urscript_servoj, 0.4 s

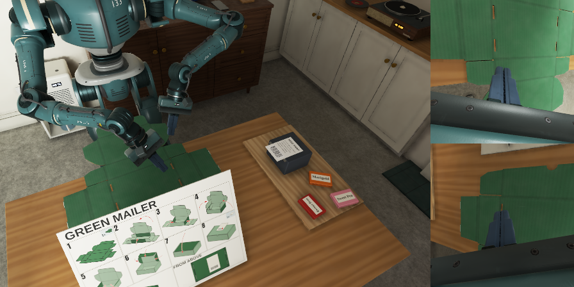R joints 63 12 -62 69 58 -66 35, 613 16 934, 35 40 -85, 27 -91 -32, 0. L joints 82 45 -97 112 67 -53 62, 478 96 940, 33 -36 -87, -25 -93 29, 1. Torso joints 436. Base. Camera 1191 -119 1688, -59 33 -74, 45 89 4
servoj([1.0928, 0.2104, -1.0847, 1.1998, 1.0111, -1.1556, 0.6115]) # right
rq_move(255) # right
servoj([1.4326, 0.7939, -1.6998, 1.9571, 1.1731, -0.9265, 1.0792]) # left
rq_move(254) # left
set_torso([0.436])
set_base([0.000, 0.000, 0.0000])

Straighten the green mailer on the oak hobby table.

servoj([1.0237, 0.1249, -1.1055, 1.0050, 0.9750, -1.0058, 0.5241]) # right
servoj([1.2889, 0.7767, -1.7633, 1.8778, 0.9900, -0.7481, 1.0931]) # left
rq_move(255) # left
